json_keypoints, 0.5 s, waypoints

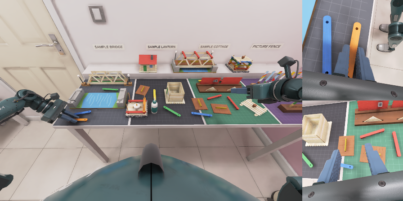R 464 -374 210, 75 16 -64, 21 -98 0, 44. L 448 407 18, 1 -64 -77, -100 0 -2, 13. Base. Head 0 46. Camera 110 0 513, 69 0 -72, 0 -100 0
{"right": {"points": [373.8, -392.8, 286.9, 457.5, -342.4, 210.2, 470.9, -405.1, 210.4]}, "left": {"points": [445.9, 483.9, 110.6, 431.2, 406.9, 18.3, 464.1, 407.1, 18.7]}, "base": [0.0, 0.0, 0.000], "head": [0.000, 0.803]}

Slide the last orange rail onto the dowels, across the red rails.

{"left": {"points": [438.9, 457.3, 160.7, 441.2, 378.8, 69.0, 468.6, 384.1, 69.4]}}
